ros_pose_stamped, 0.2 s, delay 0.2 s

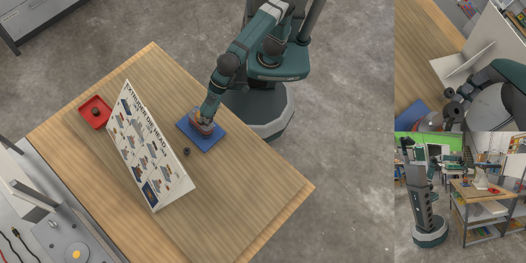R 529 -308 992, 0 0 -100, 82 -57 0, 22, tips 15 27 124, 21 65 125, 3 63 126. Base. Camera 1072 -354 2137, -39 0 -92, -3 100 1
pose: {position: {x: 0.5287, y: -0.3081, z: 0.9924}, orientation: {x: 0.886, y: 0.463, z: 0.000, w: 0.000}}
gripper: {position: 0.0216}
thumb: {thumb_x: 0.0155, thumb_y: 0.0274, thumb_z: 0.1243}
index: {index_x: 0.0209, index_y: 0.0647, index_z: 0.1251}
middle: {middle_x: 0.0034, middle_y: 0.0634, middle_z: 0.1255}
base: {forward: 0.0000, left: 0.0000, turn_left: 0.000}

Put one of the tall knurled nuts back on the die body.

pose: {position: {x: 0.5274, y: -0.3079, z: 0.9834}, orientation: {x: 0.886, y: 0.464, z: 0.001, w: 0.000}}
gripper: {position: 0.0067}
thumb: {thumb_x: 0.0164, thumb_y: 0.0421, thumb_z: 0.1204}
index: {index_x: 0.0204, index_y: 0.0559, index_z: 0.1224}
middle: {middle_x: 0.0043, middle_y: 0.0582, middle_z: 0.1236}
